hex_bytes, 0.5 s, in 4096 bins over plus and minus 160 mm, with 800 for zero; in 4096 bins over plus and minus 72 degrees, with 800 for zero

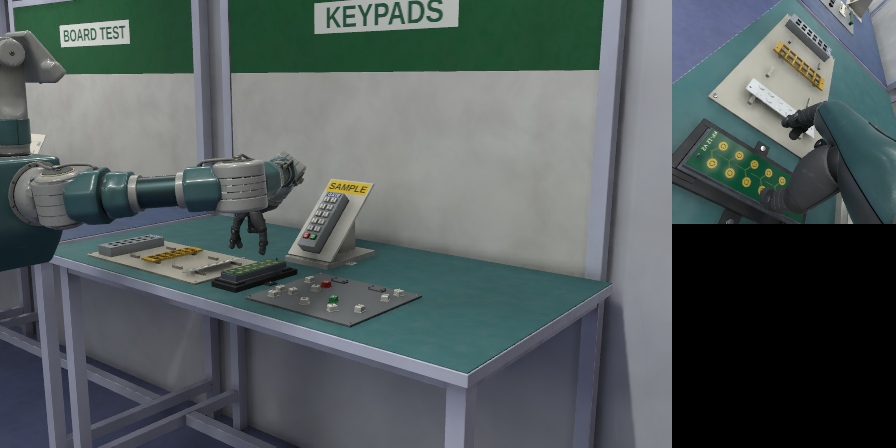R -208 398 1701, -2 100 1, -78 -2 63, 74, tips 15 7 124, 23 102 126, 6 92 125, -10 40 66, -22 39 59. Base. Camera 1300, 0 20 98, 100 0 0

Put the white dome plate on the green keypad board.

7FA99E7DB80A7F980058280183D8008008008007FF79D800800800800800800800800800800
